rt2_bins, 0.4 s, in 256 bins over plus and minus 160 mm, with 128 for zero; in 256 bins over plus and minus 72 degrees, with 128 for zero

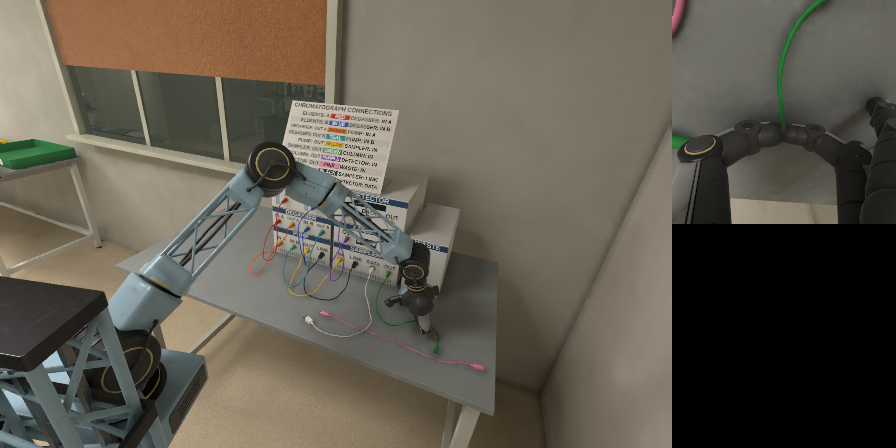R 526 -659 9, 21 -20 -96, 95 29 14, 0, tips 0 -12 158, 30 98 174, 0 5 160, -30 94 177. Base. Camera -340 -492 774, 88 13 -45, 16 -99 4

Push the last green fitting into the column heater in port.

0 128 128 128 128 128 128 172 128 95 141 128 145 118 128 174 148 128 149 115 128 128 128
